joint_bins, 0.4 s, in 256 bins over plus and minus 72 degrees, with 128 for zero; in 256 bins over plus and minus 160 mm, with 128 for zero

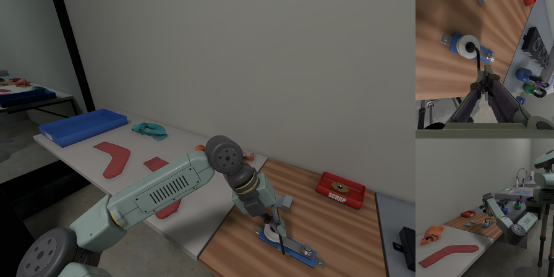R joints -68 84 64 128 62 81 -64, 583 -91 117, 2 -59 -81, 1 -81 59, 0. Torso joints 585. Base. Camera 245 18 524, 87 18 -46, 20 -98 0

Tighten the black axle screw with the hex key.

115 104 132 129 127 122 142 42 128 128 128 128
